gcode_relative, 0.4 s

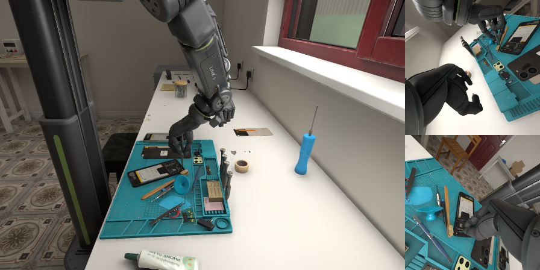R 305 -224 827, 2 5 -100, -100 0 -2, 1, tips 13 30 105, 19 40 105, 5 47 106, -8 35 52, -18 33 47. L 434 -70 845, -6 0 -100, -13 99 1, 14, tips 14 -21 91, 14 -59 92, 5 -37 63, -8 -33 55, -18 -33 50. Base. Camera 324 -808 1180, 6 89 -45, 100 -6 2

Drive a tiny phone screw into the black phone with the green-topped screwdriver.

T1 G91 G1 X0.0 Y0.3 Z-1.0 A0.0 B0.0 C0.0 S0.0
T2 G91 G1 X0.0 Y0.0 Z0.0 A0.0 B0.0 C0.0 S14.2
